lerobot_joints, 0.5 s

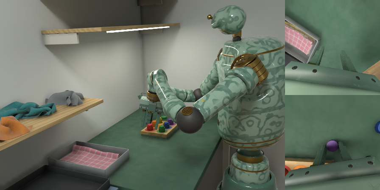R joints 33 26 -22 98 71 -124 73, 521 -271 18, 21 -2 -98, -11 -99 -1, 38. L joints 65 36 -57 117 110 -136 26, 470 164 151, 21 0 -98, -98 0 -21, 51. Torso joints 310. Base. Camera 331 1336 579, 13 -96 -24, -99 -12 -5
{"right_j1.pos": 33.4, "right_j2.pos": 26.0, "right_j3.pos": -22.0, "right_j4.pos": 97.7, "right_j5.pos": 71.3, "right_j6.pos": -124.0, "right_j7.pos": 72.9, "right_grip.pos": 34, "left_j1.pos": 65.1, "left_j2.pos": 36.3, "left_j3.pos": -56.6, "left_j4.pos": 116.6, "left_j5.pos": 110.2, "left_j6.pos": -136.2, "left_j7.pos": 26.0, "left_grip.pos": 46, "t1.pos": 310.3, "forward.pos": 0.0, "left.pos": 0.0, "turn_left.pos": 0.0}

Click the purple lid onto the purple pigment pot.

{"right_j1.pos": 33.9, "right_j2.pos": 26.2, "right_j3.pos": -21.8, "right_j4.pos": 98.8, "right_j5.pos": 73.2, "right_j6.pos": -126.4, "right_j7.pos": 74.8, "right_grip.pos": 0, "left_j1.pos": 65.1, "left_j2.pos": 36.3, "left_j3.pos": -56.6, "left_j4.pos": 116.6, "left_j5.pos": 110.2, "left_j6.pos": -136.2, "left_j7.pos": 26.1, "left_grip.pos": 46, "t1.pos": 310.3, "forward.pos": 0.0, "left.pos": -0.2, "turn_left.pos": 0.0}
